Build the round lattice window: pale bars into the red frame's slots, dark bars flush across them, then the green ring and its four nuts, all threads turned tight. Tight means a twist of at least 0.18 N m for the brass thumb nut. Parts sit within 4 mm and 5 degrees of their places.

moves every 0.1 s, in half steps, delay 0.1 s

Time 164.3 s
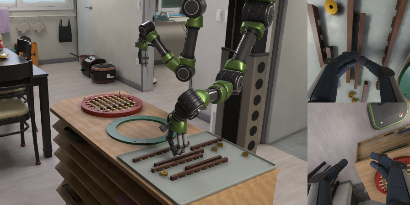C519 R484631820500600500534500406054t500464645i512535647m488535647e549634781 L525665579500600500443500582004t500511644i512490645m488489645e584608636

L503516503t500498500i500501500m500502500
L501512502t500503501i500498501m500499501
L501508502
L500504503t500503501
L498500507
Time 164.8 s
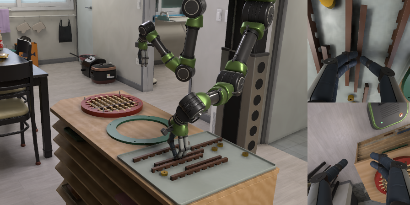C519 R484631819500600500534500406054t500464645i512535647m488535647e549634781 L525667579500600500443500582006t500512645i512489646m488489646e584609636

L493500511
L491500515
L491500515
L495498512
hold
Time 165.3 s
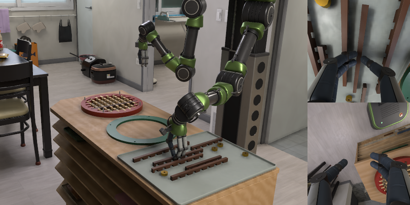C519 R484631819500600500534500406054t500464645i512535647m488535647e549634781 L523667581500600500443500582008t500513645i512488646m488488646e584609637

Li500499501
hold
Li500500501
Li500501499
Li500501499
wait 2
L503496500t500504500i500496500m500496500
L503492500
L503488500
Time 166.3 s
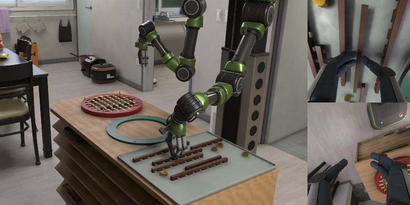C519 R484631819500600500534500406054t500464645i512535647m488535647e549634781 L523667582500600500443500582011t500515645i512487646m488487646e584610638

L501486502
hold
hold
L501498502
L501502502498502501500
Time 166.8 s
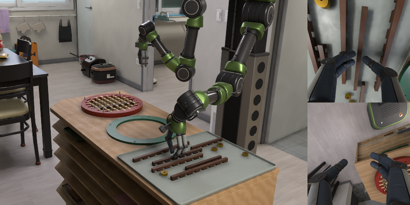C519 R484631819500600500534500406054t500464645i512535647m488535647e549634781 L523666582500600500443500582016t500517645i512484646m488484646e584610638

L501508502
L501514502
L501514502
L501512502
L501508502
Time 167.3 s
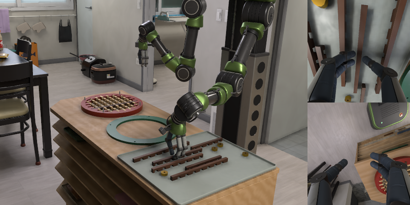C519 R484631819500600500534500406054t500464645i512535647m488535647e549634781 L523668582500600499444500583016t500517645i512484646m488484646e584610638

hold
hold
L503500500
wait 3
Lt500496500i500504500m500504500
L501500502t500495500m500505500
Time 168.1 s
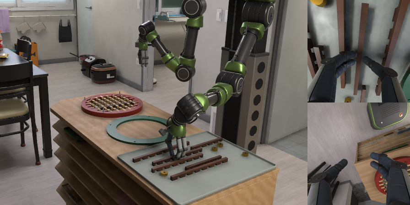C519 R484631819500600500534500406054t500464645i512535647m488535647e549634781 L523669582500600499444500583015t500517645i512485646m488484646e584610638

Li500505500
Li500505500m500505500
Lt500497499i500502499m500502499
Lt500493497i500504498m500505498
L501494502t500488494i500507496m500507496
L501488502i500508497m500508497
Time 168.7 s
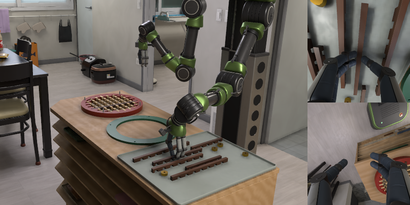C519 R484631819500600500534500406054t500464645i512535647m488535647e549634781 L523669582500600499444500583008t500513645i512488646m488488646e584610638

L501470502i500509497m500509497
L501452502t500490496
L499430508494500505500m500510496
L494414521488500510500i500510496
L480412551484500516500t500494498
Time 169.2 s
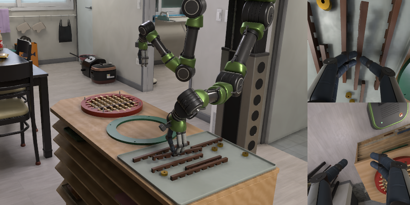C519 R484631819500600500534500406054t500464645i512535647m488535647e549634781 L523661582498600498443501582000t500505642i512494644m488494644e585611640

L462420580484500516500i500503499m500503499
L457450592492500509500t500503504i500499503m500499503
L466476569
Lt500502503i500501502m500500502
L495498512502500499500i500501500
